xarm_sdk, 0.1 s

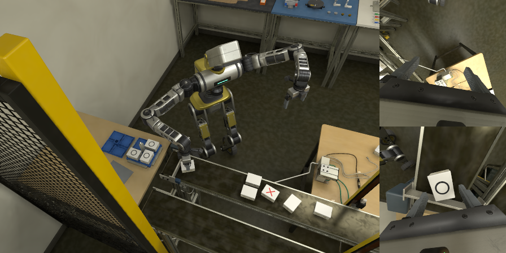R 414 -404 72, 0 0 -100, 96 -29 0, 76. L 449 280 257, 0 0 -100, 0 100 0, 110. Base. Camera 1164 -621 1456, -57 20 -80, 43 90 -8
right.set_servo_cartesian([413.7, -404.0, 72.0, 179.8, 0.0, 72.9])
right.set_gripper_position(587)
left.set_servo_cartesian([449.3, 280.0, 256.6, 180.0, 0.2, -180.0])
left.set_gripper_position(850)
base.move(0.0, 0.0, 0.0)

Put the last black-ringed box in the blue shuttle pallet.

right.set_servo_cartesian([413.2, -404.1, 67.9, 179.8, -0.1, 72.9])
left.set_servo_cartesian([449.4, 279.9, 256.7, 180.0, 0.2, -180.0])
